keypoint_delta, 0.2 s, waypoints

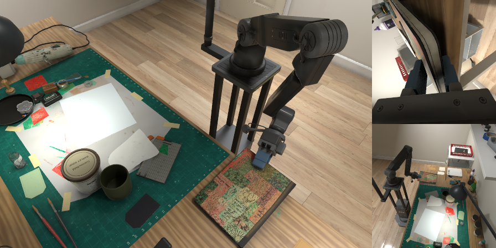R 238 738 458, -47 49 -73, 36 86 35, 30. Camera 768, 0 76 65, 100 0 0

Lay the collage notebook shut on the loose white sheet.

R491487491498487499486475488
